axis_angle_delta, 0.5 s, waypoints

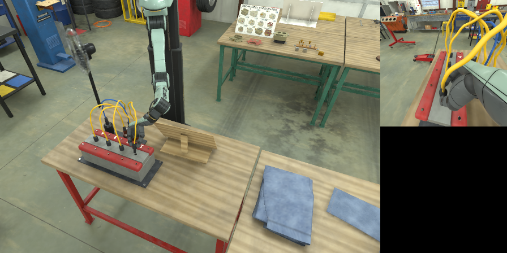R 834 -18 199, 57 -14 -81, -41 -90 -14, 7, tips 10 37 147, 24 72 150, 8 55 75, -14 52 67. Base. Camera 1749 381 1186, -73 -8 -67, -9 100 -2

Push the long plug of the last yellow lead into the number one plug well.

position: 0.3 -0.3 -0.6; rotation: 0.75 0.19 -0.64 4.9; gripper: 0.0; thumb: 0.5 2.0 -0.6; index: 0.2 -2.1 -0.8; middle: 0.0 0.0 0.0; ring: 0.0 0.0 0.0
base: 0.0 0.0 0.0
